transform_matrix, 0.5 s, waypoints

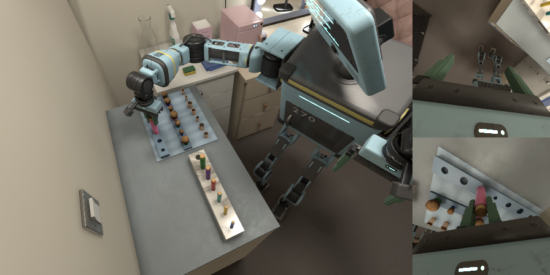R 494 -522 107, 0 0 -100, 33 -94 0, 22. L 362 180 343, 0 0 -100, 0 -100 0, 110. Base. Camera 758 58 818, -41 -40 -82, -69 73 -1
right matrix: 0.943 0.333 -0.001 0.494 0.333 -0.943 0.000 -0.522 -0.001 0.000 -1.000 0.107; gripper: 0.022
left matrix: 1.000 0.001 -0.002 0.362 0.001 -1.000 0.000 0.180 -0.002 0.000 -1.000 0.343; gripper: 0.110
base: 0.000 0.000 0.000

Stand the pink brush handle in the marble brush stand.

right matrix: 0.945 0.327 0.000 0.493 0.327 -0.945 0.001 -0.509 0.000 -0.001 -1.000 0.178; gripper: 0.000
left matrix: 1.000 0.000 0.000 0.362 0.000 -1.000 0.000 0.180 0.000 0.000 -1.000 0.344
